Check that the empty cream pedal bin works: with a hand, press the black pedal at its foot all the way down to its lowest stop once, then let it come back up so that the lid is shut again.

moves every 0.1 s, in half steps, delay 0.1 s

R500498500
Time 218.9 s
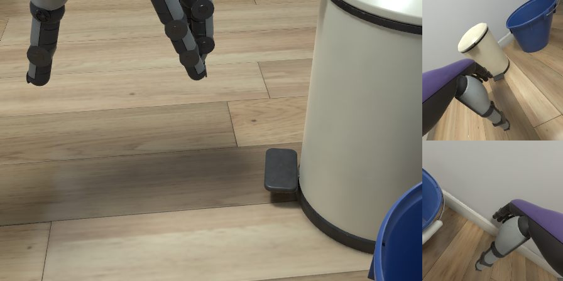C539 R602598240500600500599500512168t526482716i537682718m507683719r478684713l451681680e525504121 L469592402500600500401500488168t526518716i537318718m507317719r478316713l451319680e356472327

R498498499 L500498500t512493502i500494498m500498500
Lt564454501i503474488m500484498r499493498l499499499
Lt600402476i507449469m500460492r498479493l495492495
Lt586360441i509442458m501440479r494449474l489482487
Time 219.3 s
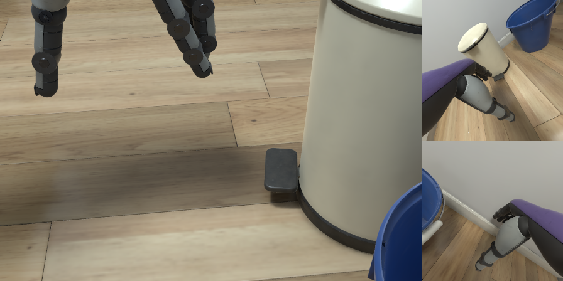C539 R602598240500600500599500512168t526482716i537682718m507683719r478684713l451681680e525504121 L469592402500600500401500488162t571492720i538303712m507306718r478312712l451321681e356472327

Lt515353419i506460467m501438465r493450471l482468473
Lt467397438i503481481m501467477r494460470l484472474
Lt467454474i501491490m500482483r497484486l490484483
Lt486490495i502494493m500495495
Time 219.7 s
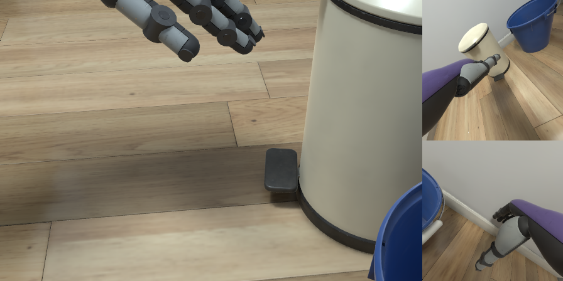C539 R602598240500600500599500512168t526482716i537682718m507683719r478684713l451681680e525504121 L469592402500600500401500488051t609326635i545259681m508240687r470253678l433291658e356472326

Lt495508511i503508506m500537525r501522518l499501500
Lt486520523i505523519m500640531r506606535l504543523
Lt471530528i504540526m501686463r512672483l520616509
Lt460526519i503530517m502637399r511647409l528636451
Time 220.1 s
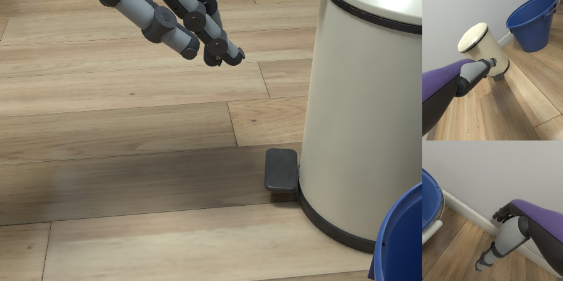C539 R602598240500600500599500512168t526482716i537682718m507683719r478684713l451681680e525504121 L469592402499600500401499488003t593337652i549279698m508338721r473325711l435320678e356472327

Lt470518507m501549406r507569402l519586414
Lt484508501i500510504l512524437
Lt498504501m500499490r500500488l505499479
Lt501504502r500498492l501498492
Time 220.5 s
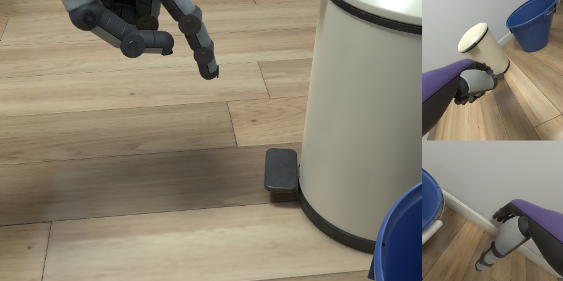C539 R602598240500600500599500512168t526482716i537682718m507683719r478684713l451681680e525504121 L469592402500600500401500488000t557359664i551305712m509430615r483436610l461436602e355472327

L510510503t501504501i500501500r500500496l501499497
L524526508t499503500m500500499r500499497l500500497
L542546514r500499498l500500498
L556560519
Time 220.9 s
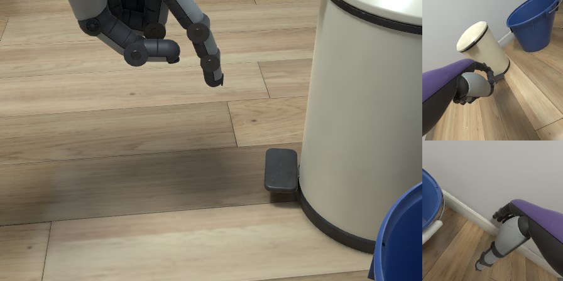C539 R602598240500600500599500512168t526482716i537682718m507683719r478684713l451681680e525504121 L473596403500600500401500488000t558363665i550308712m509430612r483435604l462435597e358474328

L563568520r500499499
L562572521
L557574520
L552578517e579554514
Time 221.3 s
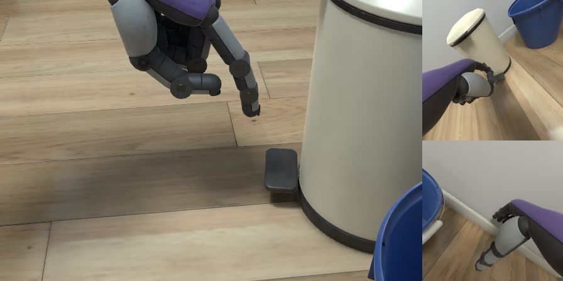C539 R602598240500600500599500512168t526482716i537682718m507683719r478684713l451681680e525504121 L486611407499600498401499489000t557364665i550308712m509430612r483434603l461435595e372484336

L542576514e574548505
L530570507
L516556505
L509542502
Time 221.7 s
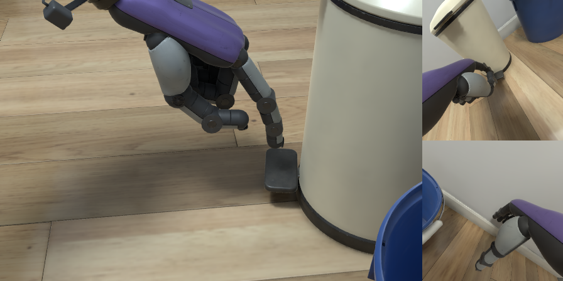C539 R602598240500600500599500512168t526482716i537682718m507683719r478684713l451681680e525503121 L495629410499600498401499489000t557364665i551308712m509430612r483434603l461435595e389495340

L504524501
L500510500
hold
hold
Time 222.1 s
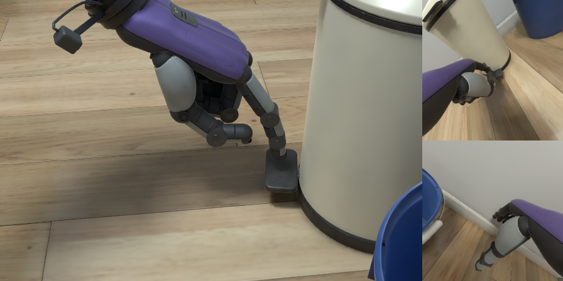C539 R602598240500600500599500512168t526482716i537682718m507683719r478684713l451681680e525503121 L496632411500600500401500489000t557364665i551308712m509430612r483434603l461435595e391496340

L498500499
L500510497
L501522498
L500530500
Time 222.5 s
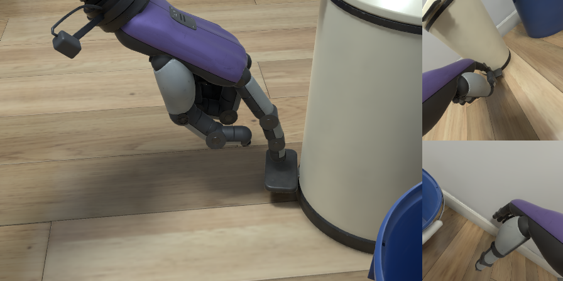C539 R602598240500600500599500512168t526482716i537682718m507683719r478684713l451681680e525503121 L496634410500600500401500488000t557364665i551308712m509430612r483434603l461435595e392496339

L497530500
L494526498
L491530496
L492534497
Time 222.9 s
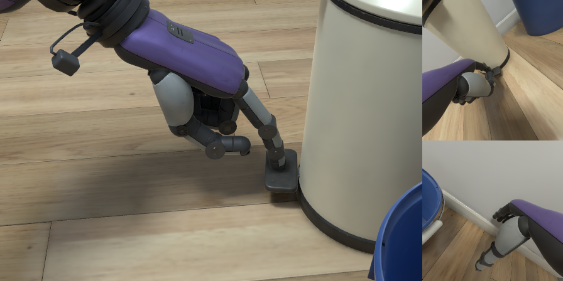C539 R602598239500600500599500512168t526482716i537682718m507683719r478684713l451681680e525503121 L495639411503600500401503489000t557364665i551306711m509430612r483434603l461435595e395498339

L495538496i499502501
L495540496
L494542495i498503502
L494542495
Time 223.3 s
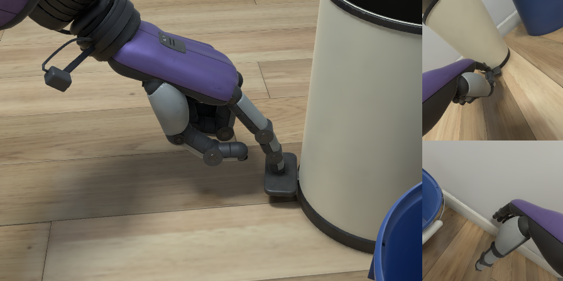C539 R602598240500600500599500512168t526482716i537682718m507683719r478684713l451681680e525503121 L495642411507600499401507488000t557364665i552306711m509430612r483434603l461435595e398500337

L494540495
L492536497i497506502
L492532497i497507503
L491528498
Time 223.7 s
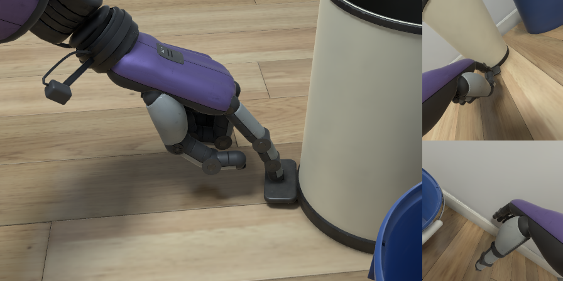C539 R602598240500600500599500512168t526482716i537682718m507683719r478684713l451681680e525503121 L495646410507600499401507488000t557364665i551304711m509430612r483434603l461435595e401502336

Li498509504
Li498510504
Li498511504
L495516496i498512504
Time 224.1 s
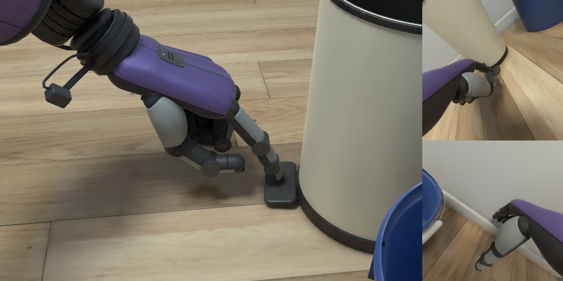C539 R602598239500600500599500512168t526482716i537682718m507683719r478684713l451681680e525503121 L494647410507600500401507489000t557364665i551303711m509430612r483434603l461435595e402502337

L495508496i498513505
L497498498i498514505
L497490498i498514505
L498488499
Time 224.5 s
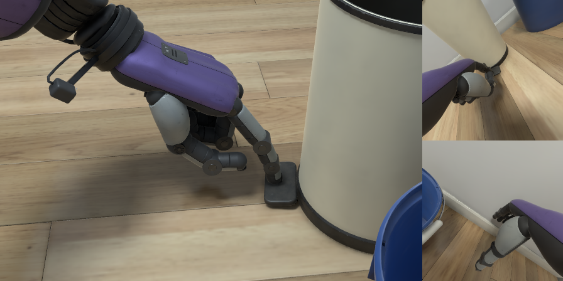C539 R602598240500600500599500512168t526482716i537682718m507683719r478684713l451681680e525504121 L495645410504600500401504488000t557364665i550309713m509430612r483434603l461435595e401502337

L498488499
L499486502
L500484503
L500484500i501500500
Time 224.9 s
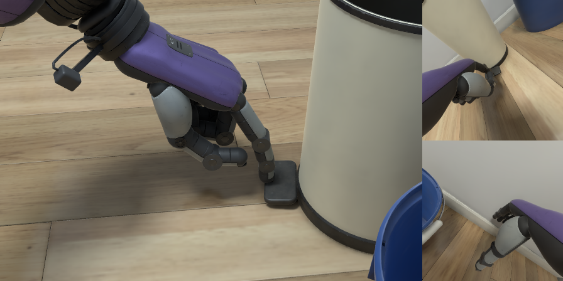C539 R602598240500600500599500512168t526482716i537682718m507683719r478684713l451681680e525504121 L494643410500600500401500488000t557364665i548317716m509430612r483434603l461435595e398500338

L500486500i501499500
L500486500i501497499
L500486500i501497499
L502484501i501496498
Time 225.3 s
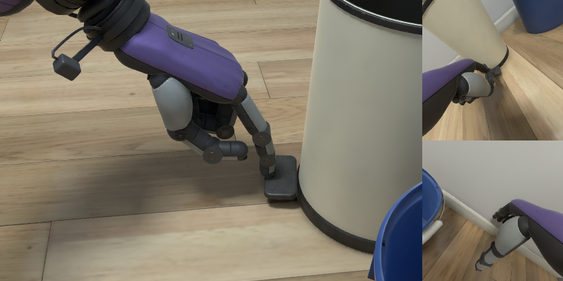C539 R602598240500600500599500512168t526482716i537682718m507683719r478684713l451681680e525503121 L494640410500600500401500488000t557364665i549316715m509430612r483434603l461435595e395498339

L502480501i501495498
L500476500i501493498
L498468499
L494458501i500498499
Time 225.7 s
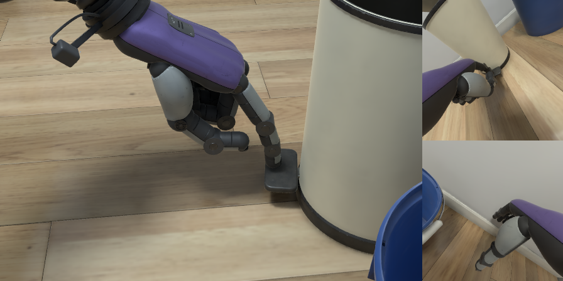C539 R602598240500600500599500512168t526482716i537682718m507683719r478684713l451681680e525503121 L495634410500600500401500488000t557364665i551308713m509430612r483434603l461435595e391496339

L480444500
L466434499
L443430500e443466492
L430436500
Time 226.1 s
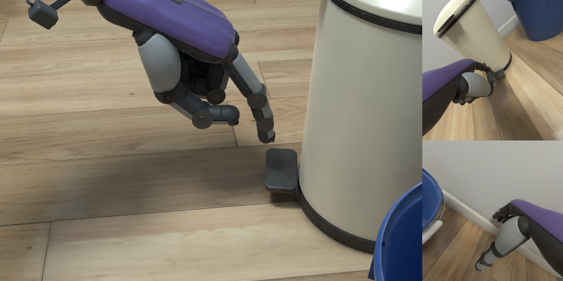C539 R602598240500600500599500512168t526482716i537682718m507683719r478684713l451681680e525503121 L490622410499600501401500488000t557364665i551308712m509430612r483434603l461435595e383491338

L436456499
L454474501
L476490499
hold
